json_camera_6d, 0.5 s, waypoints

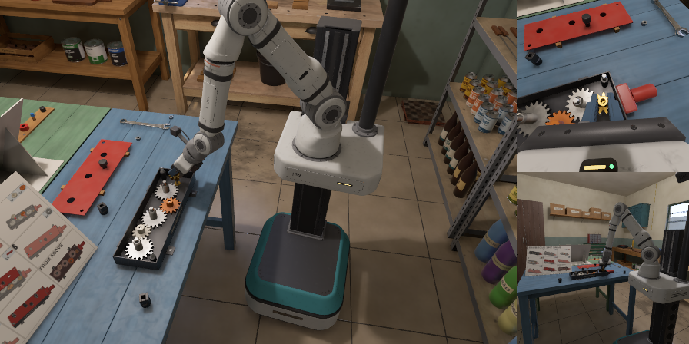R -277 -6 1216, -60 38 70, 38 -64 67, 17. Base. Camera 898, 1 -73 -68
{"arm": {"position": [-0.277, -0.006, 1.216], "rotation": [-0.702, -0.669, -0.243, 0.375, -0.638, 0.673], "gripper": 0.017}, "base": [0.000, 0.000, 0.000]}

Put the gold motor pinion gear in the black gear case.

{"arm": {"position": [-0.278, 0.001, 1.224], "rotation": [-0.700, -0.670, -0.248, 0.367, -0.635, 0.680], "gripper": 0.008}, "base": [0.000, 0.000, 0.000]}
